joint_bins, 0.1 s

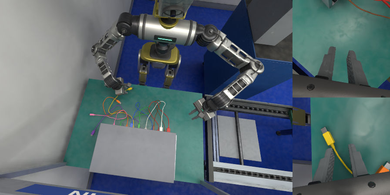R joints 5 44 -19 121 65 -102 -65, 290 -212 54, -17 30 -94, 96 26 -9, 27. L joints 69 64 -68 112 86 -76 -10, 444 233 192, 19 -28 -94, -82 -57 0, 22. Torso joints 455. Base. Camera 666 -43 971, -35 -1 -94, -14 99 4

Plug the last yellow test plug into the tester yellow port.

123 129 133 129 134 129 115 62 129 128 128 128 129 127 128 51 126 128 128 128
